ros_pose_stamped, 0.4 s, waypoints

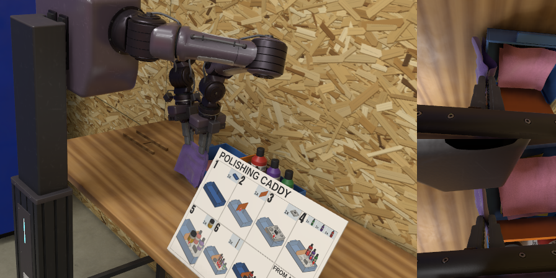R 358 -167 129, 1 7 -100, 100 -9 0, 6. L 364 -87 128, -3 -31 -95, 100 -10 0, 3. Base. Camera -744 -1329 846, 64 66 -39, 74 -67 8
right_pose: {position: {x: 0.3578, y: -0.1671, z: 0.1289}, orientation: {x: -0.739, y: -0.673, z: -0.028, w: 0.023}}
right_gripper: {position: 0.0063}
left_pose: {position: {x: 0.3645, y: -0.0872, z: 0.1281}, orientation: {x: 0.732, y: 0.663, z: -0.115, w: 0.107}}
left_gripper: {position: 0.0030}
base: {forward: 0.0000, left: 0.0000, turn_left: 0.000}

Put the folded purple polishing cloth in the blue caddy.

right_pose: {position: {x: 0.4547, y: -0.1757, z: 0.0773}, orientation: {x: -0.738, y: -0.671, z: 0.014, w: 0.067}}
right_gripper: {position: 0.0069}
left_pose: {position: {x: 0.4605, y: -0.0967, z: 0.0772}, orientation: {x: 0.721, y: 0.673, z: -0.154, w: 0.062}}
left_gripper: {position: 0.0008}
base: {forward: -0.0002, left: 0.0000, turn_left: 0.000}
